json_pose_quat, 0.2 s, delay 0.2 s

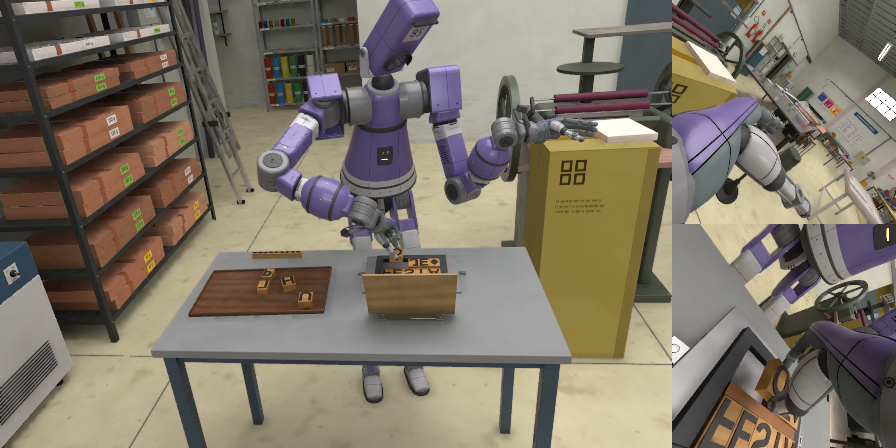R 344 -39 69, 14 44 -89, -95 31 0, 28, tips 15 17 124, 15 75 125, 7 45 63, -10 44 56. L 390 509 387, 71 69 -14, 69 -72 -6, 96, tips 15 12 123, 21 -106 124, 4 -106 125, -13 -107 122. Base. Camera 1723 -324 820, -91 7 -42, 12 99 -9
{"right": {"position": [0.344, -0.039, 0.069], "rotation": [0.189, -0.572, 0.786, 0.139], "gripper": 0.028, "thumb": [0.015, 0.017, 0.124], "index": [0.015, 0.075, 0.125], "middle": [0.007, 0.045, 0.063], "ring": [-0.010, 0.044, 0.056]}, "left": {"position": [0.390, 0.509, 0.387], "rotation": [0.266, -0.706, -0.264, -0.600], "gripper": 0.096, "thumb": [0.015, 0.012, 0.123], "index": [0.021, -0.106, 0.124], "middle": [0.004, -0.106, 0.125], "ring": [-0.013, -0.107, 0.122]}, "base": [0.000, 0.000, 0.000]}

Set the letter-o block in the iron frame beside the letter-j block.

{"right": {"position": [0.345, -0.028, 0.059], "rotation": [0.185, -0.594, 0.769, 0.144], "gripper": 0.013, "thumb": [0.016, 0.030, 0.122], "index": [0.017, 0.062, 0.123]}, "left": {"position": [0.389, 0.509, 0.387]}}
